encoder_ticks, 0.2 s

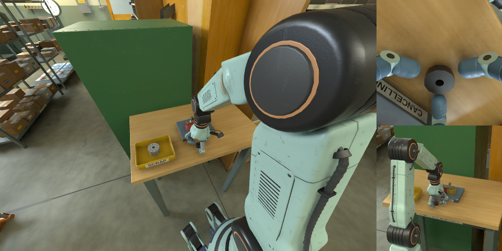R joints 17 2 122 5 45 -115, 338 -102 4, 0 1 -100, -9 100 1, 44, tips 0 -30 132, 26 15 133, -26 15 132. Torso joints 151. Camera 50 163 525, 59 -41 -70, -57 -82 0
2239,2068,3442,2105,2562,741,44,0,-30,132,26,15,133,-26,15,132,151

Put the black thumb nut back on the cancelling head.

2238,2073,3444,2105,2554,741,44,0,-30,132,26,15,132,-26,15,132,151
